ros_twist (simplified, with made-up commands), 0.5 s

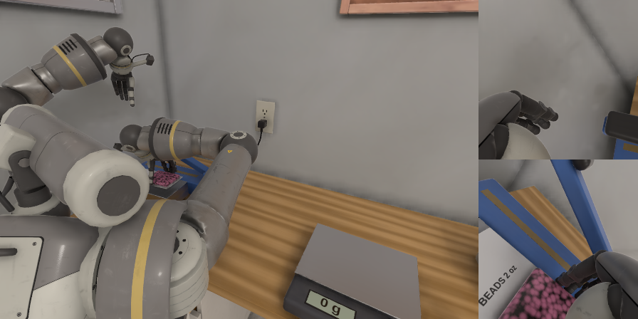R 754 -36 900, 1 -1 -100, 91 -42 1, 76, tips 13 -8 104, 17 81 107, 3 80 105, -11 79 102, -24 79 90. L 833 56 1141, 0 0 -100, -91 -42 0, 81, tips 13 10 103, 18 -89 104, 3 -89 105, -11 -90 102, -24 -88 86. Camera -14 -283 1331, 90 -3 -43, -2 -100 2

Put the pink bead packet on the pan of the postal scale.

right_twist: {linear: {x: -0.073, y: -0.212, z: 0.026}, angular: {x: 0.00, y: 0.00, z: 0.00}}
right_gripper: {position: 0.061}
right_thumb: {thumb_x: 0.000, thumb_y: 0.000, thumb_z: 0.000}
right_index: {index_x: 0.000, index_y: 0.000, index_z: 0.000}
right_middle: {middle_x: 0.000, middle_y: 0.000, middle_z: 0.000}
right_ring: {ring_x: 0.000, ring_y: 0.000, ring_z: 0.000}
right_little: {little_x: 0.000, little_y: 0.000, little_z: 0.000}
left_twist: {linear: {x: 0.000, y: 0.000, z: 0.000}, angular: {x: 0.00, y: 0.00, z: 0.00}}
left_gripper: {position: 0.081}
left_thumb: {thumb_x: 0.000, thumb_y: 0.000, thumb_z: 0.000}
left_index: {index_x: 0.000, index_y: 0.000, index_z: 0.000}
left_middle: {middle_x: 0.000, middle_y: 0.000, middle_z: 0.000}
left_ring: {ring_x: 0.000, ring_y: 0.000, ring_z: 0.000}
left_little: {little_x: 0.000, little_y: 0.000, little_z: 0.000}
